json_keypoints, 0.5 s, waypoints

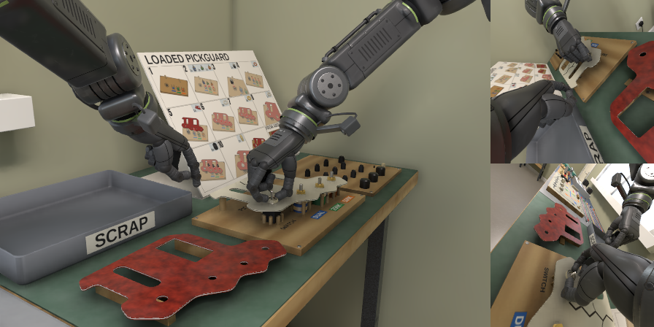R 435 42 30, 1 6 -100, 6 100 6, 6, tips 15 26 90, 15 52 90, 5 37 60, -8 34 53, -18 33 48. L 496 191 66, 13 4 -99, -27 96 0, 0, tips 28 -66 80, 24 -92 102, 5 -33 54, -8 -32 50, -19 -32 46. Base. Camera -68 461 273, 78 -57 -26, -59 -81 1
{"right": {"points": [433.4, 34.9, 149.7, 434.1, 29.1, 29.1, 435.7, 54.9, 30.7], "thumb": [14.8, 25.8, 90.0], "index": [15.2, 51.8, 90.0], "middle": [5.2, 36.6, 59.9], "ring": [-8.3, 33.9, 53.1], "little": [-17.8, 32.7, 48.0]}, "left": {"points": [480.0, 186.7, 184.7, 493.1, 200.6, 65.8, 498.5, 181.4, 65.8], "thumb": [27.5, -65.7, 79.8], "index": [23.9, -92.4, 102.2], "middle": [4.6, -33.3, 54.1], "ring": [-8.3, -31.9, 49.6], "little": [-18.5, -32.0, 45.9]}, "base": [0.0, 0.0, 0.000]}

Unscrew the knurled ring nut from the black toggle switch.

{"right": {"points": [438.9, 37.3, 150.1, 440.2, 35.3, 29.7, 426.8, 50.1, 31.0], "thumb": [15.4, 35.4, 86.3], "index": [16.1, 45.3, 87.7], "middle": [5.3, 36.7, 55.6], "ring": [-8.3, 33.7, 50.1], "little": [-17.0, 32.7, 45.2]}, "left": {"points": [480.0, 186.0, 184.8, 493.0, 200.2, 65.9, 498.5, 180.6, 65.9], "thumb": [27.5, -65.8, 79.6], "index": [23.8, -91.5, 102.4], "middle": [4.6, -33.3, 54.0], "ring": [-8.4, -32.0, 49.5], "little": [-18.4, -31.6, 46.3]}}
